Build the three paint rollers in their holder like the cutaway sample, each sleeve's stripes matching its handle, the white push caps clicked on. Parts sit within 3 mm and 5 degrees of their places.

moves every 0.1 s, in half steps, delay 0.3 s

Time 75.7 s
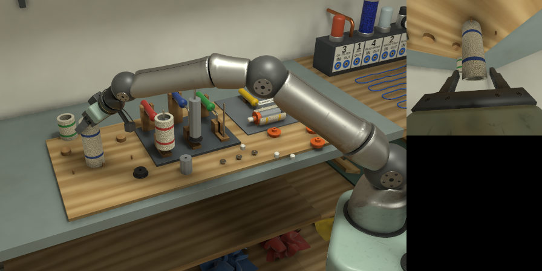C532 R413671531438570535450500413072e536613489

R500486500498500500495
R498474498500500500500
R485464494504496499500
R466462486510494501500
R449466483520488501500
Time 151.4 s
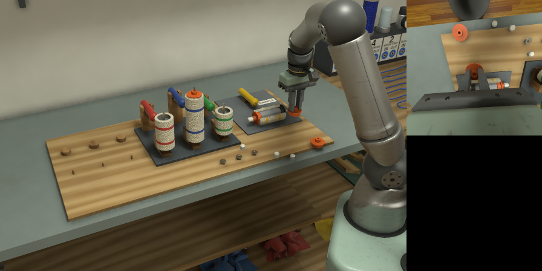C532 R569679570501600501409501458017e575581488

R406462478
R407464480
R404468479
R406470478
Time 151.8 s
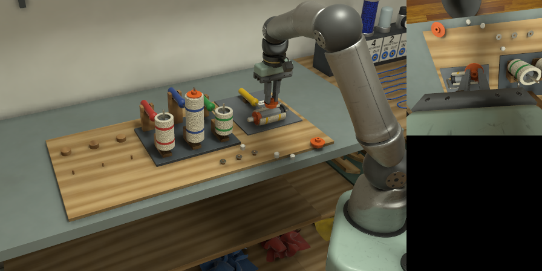C532 R549670565501600501409501458017e571582482

R409476480e457526494
R415486481
R438500486
R467510492500500500500
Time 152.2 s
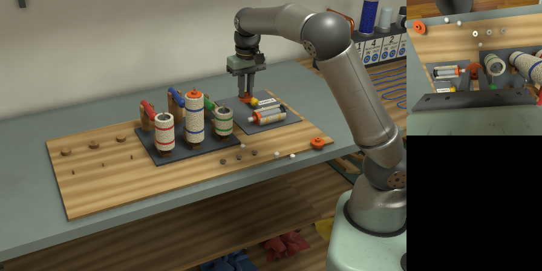C532 R528662561501600501409501458017e564586480

R488510498
hold
hold
hold
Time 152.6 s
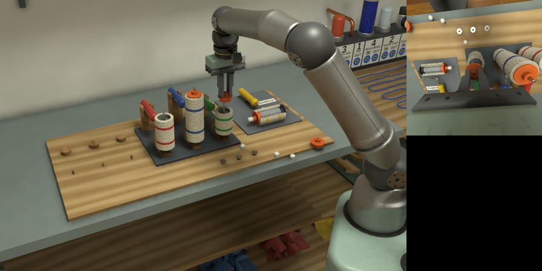C532 R514661558501600500409501458017e557591479

hold
R500504500
R500506500
R500510500
R500510500
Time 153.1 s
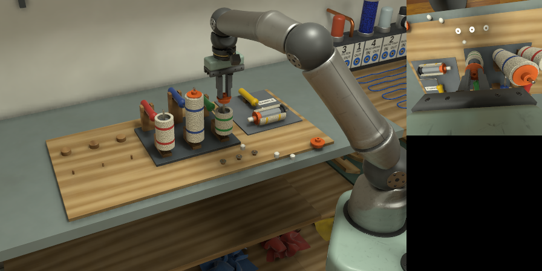C532 R514662558501600500409501458017e556591479

R500510500
R500510500
hold
hold
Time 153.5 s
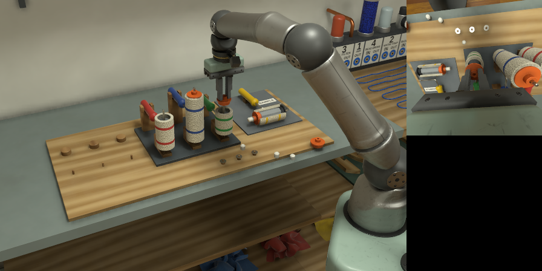C532 R514664558501600500409501458017e556591479

hold
R500516500
R500530500
R500536500
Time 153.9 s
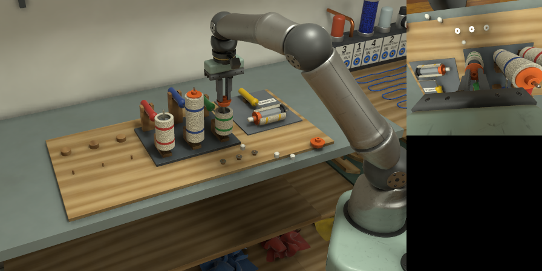C532 R514664558501600501409501458017e556591479

R502540500
R502540500
R500536500
R500532500
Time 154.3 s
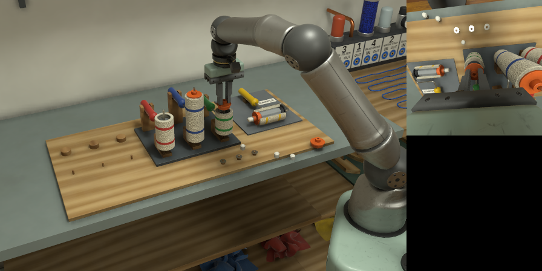C532 R514668558500600501409501458017e555592479

R500530500
R500524500
hold
hold
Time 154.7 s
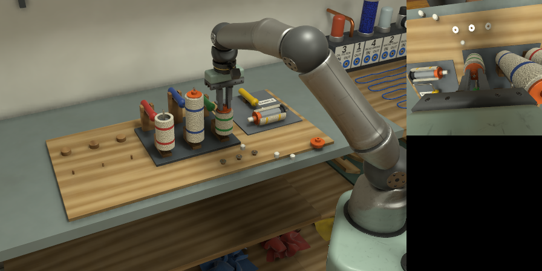C532 R514673558501600501409501458017e554593480

R500510500
R500502500
R500500500
R500500500500500500517
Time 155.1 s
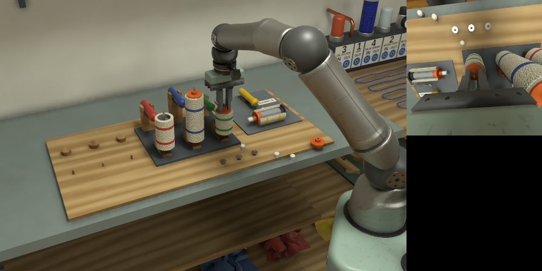C532 R514673558500600500409500458017e554593480

Re494504497
hold
hold
R500498500
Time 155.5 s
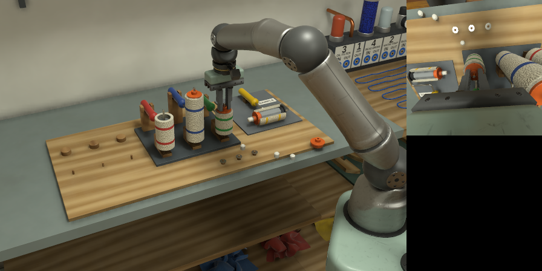C532 R514673558500600500409500458030e554593480

R500486500
R502470500
R508456501
R518452500
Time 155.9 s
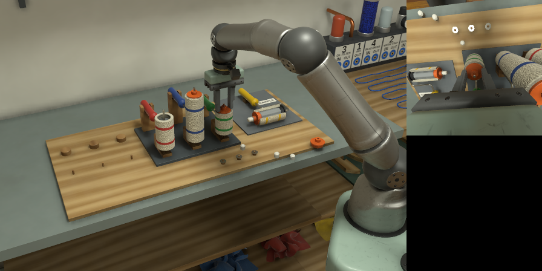C532 R514672558501600500409501458034e553593480

R548464498
R576484496
R592504494e557466486
R598516493e557468488
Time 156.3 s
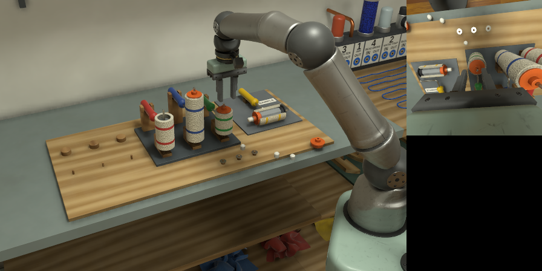C532 R517663558500600500409501458034e557590479

R600524495
R600528497
R596532495
R596536493e559480504
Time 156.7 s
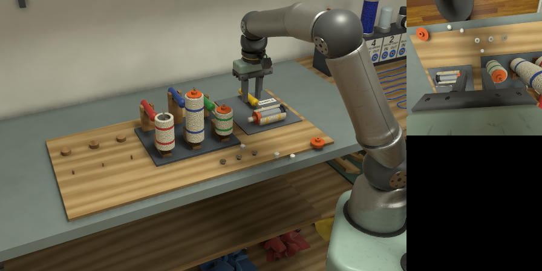C532 R537664556500600500409500458034e570583476

R596540495e557484506
R594542495e556486511
R592544496e550488513
R590546494500500500500e542490514
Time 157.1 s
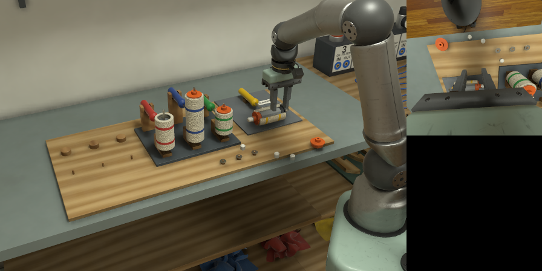C532 R559672555500600500409500458034e584577477

R584550495e533494518
R576552496e517500522
R552546499e492504519
R528534500
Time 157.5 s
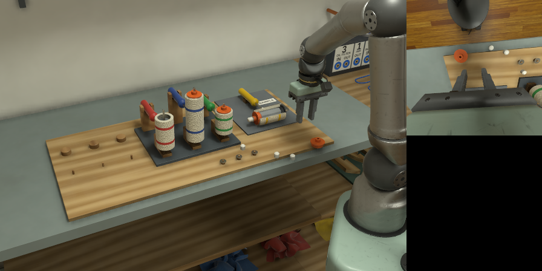C532 R579682553500600500409500458034e596574479

R510518499
hold
hold
hold
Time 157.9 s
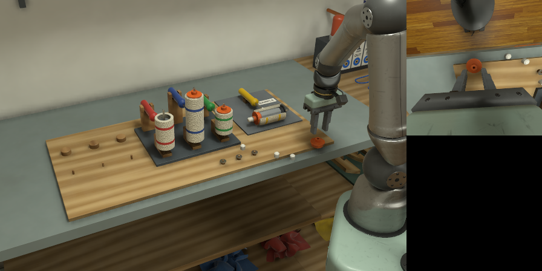C532 R589691553500600500409500458034e596574484

R500510502
R498520502498498500500
R498530502
R500532500
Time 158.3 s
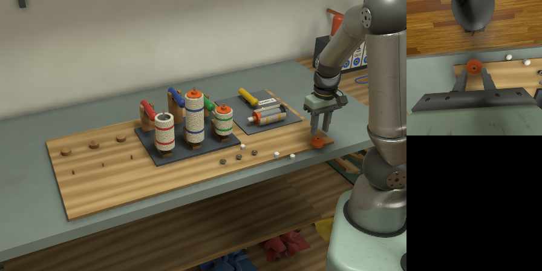C532 R589692553500600500409500458034e596574484

R500526500
R500518500
hold
hold
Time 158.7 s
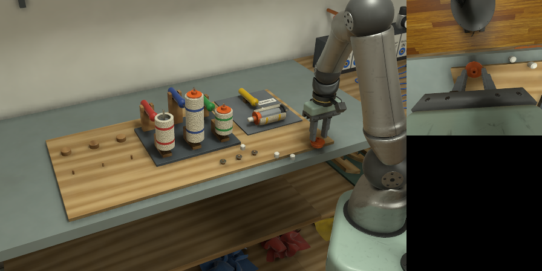C532 R589698553500600499410500457034e588576487

hold
R500500500500500500476
hold
hold
